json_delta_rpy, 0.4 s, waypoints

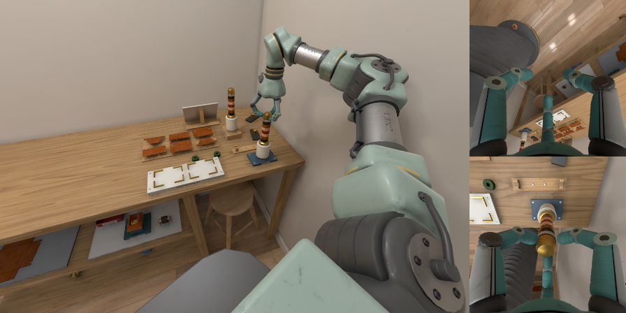R 485 -534 213, 0 0 -100, -77 -64 0, 34, tips 0 -26 132, 22 12 132, -22 12 132. L 278 281 302, 0 0 -100, 50 87 0, 55, tips 0 36 146, 31 -18 146, -31 -17 146. Base. Head -39 42. Camera 90 -53 556, 58 -47 -67, -63 -78 0

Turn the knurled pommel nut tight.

{"right": {"position": {"x": 1.8, "y": 1.3, "z": -0.5}, "rotation": {"roll": -0.1, "pitch": -0.1, "yaw": 58.3}, "index": {"index_x": -0.4, "index_y": -0.3, "index_z": -0.1}, "middle": {"middle_x": -0.4, "middle_y": -0.5, "middle_z": -0.1}}, "left": {"position": {"x": -0.1, "y": -0.1, "z": 0.1}, "rotation": {"roll": 0.0, "pitch": 0.1, "yaw": 0.0}, "thumb": {"thumb_x": 0.0, "thumb_y": 0.1, "thumb_z": 0.0}, "index": {"index_x": 0.1, "index_y": -0.1, "index_z": 0.0}, "middle": {"middle_x": 0.0, "middle_y": -0.1, "middle_z": -0.1}}, "base": {"forward": 0.0, "left": -0.1, "turn_left": 0.0}}
